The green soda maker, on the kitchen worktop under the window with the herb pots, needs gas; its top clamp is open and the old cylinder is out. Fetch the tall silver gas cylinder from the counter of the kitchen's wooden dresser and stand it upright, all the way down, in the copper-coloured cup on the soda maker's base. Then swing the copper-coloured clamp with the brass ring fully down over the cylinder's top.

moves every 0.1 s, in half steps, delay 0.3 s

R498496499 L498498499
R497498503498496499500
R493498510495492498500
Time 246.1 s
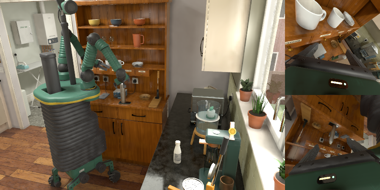C521 R457649698494559581415539465110e415549662 L410645816584552515540459418110e330546766

R490500522490482493500 L496496500
R487504534483470490500
R484506545478460486500
R483506558472454483500
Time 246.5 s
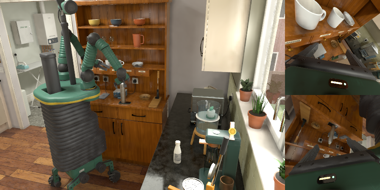C521 R457649699491561579417539460110e415548662 L410645816584553515540459418110e330546766

R481506566472450481500
R483504571473448477500
R484504574478448475500
R487502573480448471500
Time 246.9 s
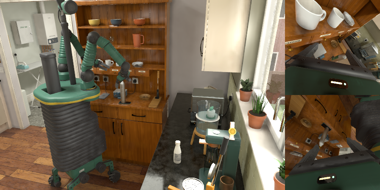C521 R454651709477575562437537432110e413547669 L410645816584553515540459418110e330546765

R488502569483448470500
R491500568483448470500
R493500569485448469500
R494498572491448467500
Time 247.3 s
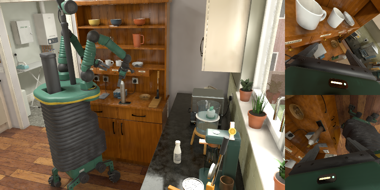C521 R451652725473588539475532409110e410546677 L410645816584553515540459418110e330546765

R492498575495448467500
R491498577496448465500
R492496582499448464500
R491492588502450466500
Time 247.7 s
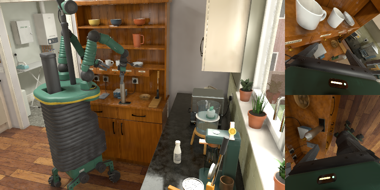C521 R450653740482596521518524405110e410546683 L410645816584553515540459418110e330546765

R491492588504448467500
R489492583506448468500
R489492574510452469500
R490492561510456474500
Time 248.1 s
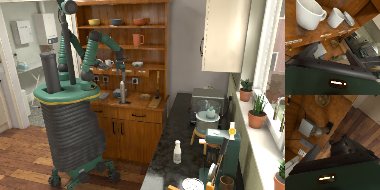C521 R449652757499599517557514419110e411547688 L410645816584553515540459418110e330546765

R493492545507466479500
R495494531507478485500
R498496514503488493500
R498496504
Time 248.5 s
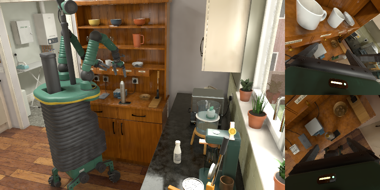C521 R446651772513596524582503443110e411547693 L410645816584553515540459418110e330546765

hold
hold
hold
hold
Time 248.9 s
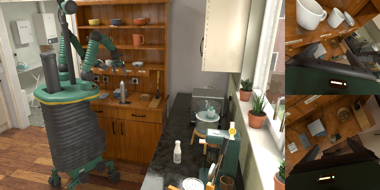C521 R446651776515595526587500450110e411548694 L410645816584553515540459418110e330546765

hold
R500496496
hold
R498496495
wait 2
R498498499500500500475
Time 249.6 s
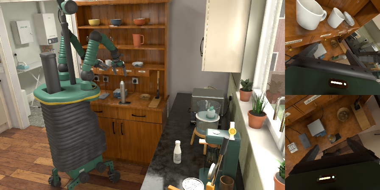C521 R446651775515595526587500450110e411548693 L410645816584553515540459418110e330546765

R500506500
R501520503
R501540507
R501558512
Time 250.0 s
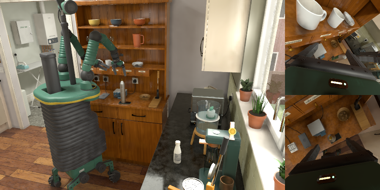C521 R446651775515595526587500450097e411547693 L410645816584553515540459418110e330546765

R504572515e542526539
R503578517503500499500e541532545
R501580518
R502576516
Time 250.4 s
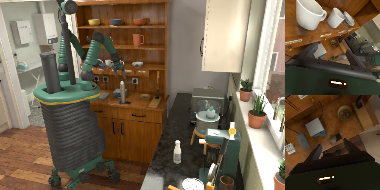C521 R447661778515595526587500450085e415550698 L410645816584553515540459418110e330546765

R503560512
R502544510
R504530506
R503522503
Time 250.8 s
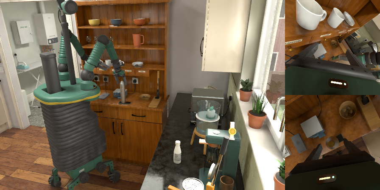C521 R447678781515595527587500450085e422557708 L410645816584553515540459418110e330546765

hold
hold
hold
hold
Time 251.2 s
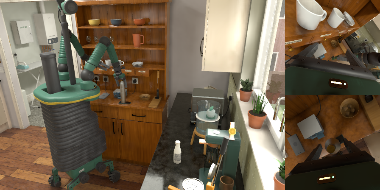C521 R448684783515595527587500450085e424561713 L410645816584553515540459418110e330546765

hold
hold
R500498500
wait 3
R498496499500500500460
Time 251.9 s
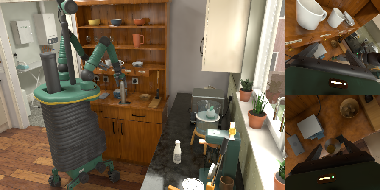C521 R448684783516595527587500450085e424561714 L410645816584553515540459418110e330546765

R498496499500500500460
R499498497500500500460
R499498497500500500460
R499498497500500500460
R498498499500500500490
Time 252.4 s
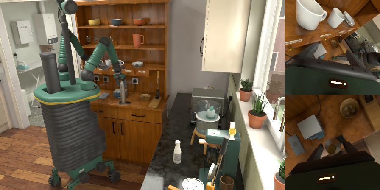C521 R448684783516595527587500450068e424561714 L410645816584553515540459418110e330546765

R498498499500500500490
R498498499500500500490
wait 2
R499492497
R499482497
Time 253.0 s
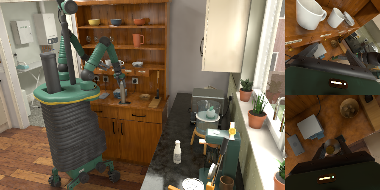C521 R448684783516595527587500450051e424561714 L410645816584553515540459418110e330546765

R498460499
R498434499
R498408495
R500390491
R503390475503502499500
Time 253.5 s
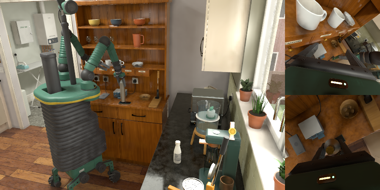C521 R448680783515595526587500450051e424560712 L410645816584553515540459418110e330546765

R506404448
R508430418501506498500
R511454398501508498500
R512472387499508497500
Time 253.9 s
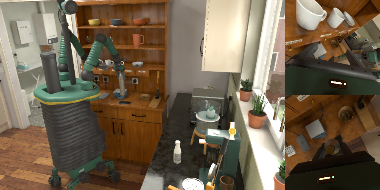C521 R448660780515595527586501449051e419553701 L410645816584553515540459418110e330546765

R513482385499510497500
R513486385498510499500
R513486385498510499500
R513484385498510499500
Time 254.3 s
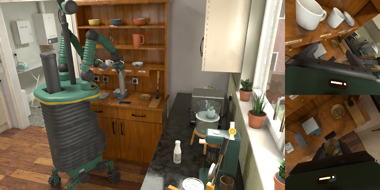C521 R451653760517595527584501445051e406545687 L410645816584553515540459418110e330546765

R511484384498510499500
R511484384498510499500
R511486384498510499500e451504497
R513486385498510499500e461506500
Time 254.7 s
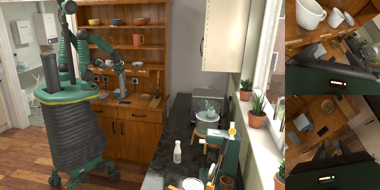C521 R454651737518595525580501440051e389543682 L410645816584553515540459418110e330546765

R513486385501510498500e470506498
R511486384501510498500e479504497
R511486384498510499500e492502499
R510486390498510499500e501500498
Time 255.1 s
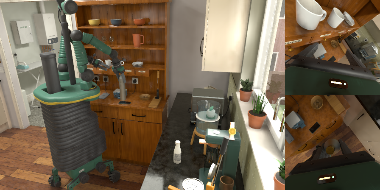C521 R456649713519595523576501435051e378544681 L410645816584553515540459418110e330546765

R511486404499508497500e505500498 L498498499
R506488424498506499500e508500497
R502490448498506499500e505502498
R500492471
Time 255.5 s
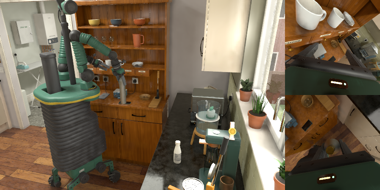C521 R459648691521595523571501430051e376544680 L410645816584553515540459418110e330546765

R499492487
R497492497500500500500
hold
R496492498
